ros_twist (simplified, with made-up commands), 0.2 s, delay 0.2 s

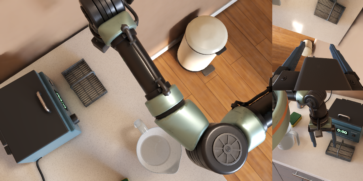R 361 -334 209, -6 -11 -99, 28 -96 9, 75. Camera 471 -85 824, -14 -19 -97, -80 60 0

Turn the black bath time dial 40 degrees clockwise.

twist: {linear: {x: 0.161, y: 0.095, z: -0.085}, angular: {x: -0.17, y: -0.65, z: -0.21}}
gripper: {position: 0.062}
